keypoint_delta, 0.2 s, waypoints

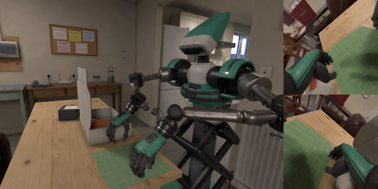R -93 364 676, 0 100 -3, -86 -2 -51, 33, tips 15 23 124, 21 71 125, 4 71 125, -13 71 122, -28 73 109. L 18 365 485, -3 100 2, 88 1 47, 33, tips 15 -23 124, 21 -71 125, 4 -71 125, -13 -71 122, -28 -73 109. Base. Camera 1205, 1 21 98, 100 -3 0

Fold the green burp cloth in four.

R503510499504500503496500498t500500500i500500500m500500500r500501500l500500500 L499509500504499504497500499t500500500l500500500 B500500500
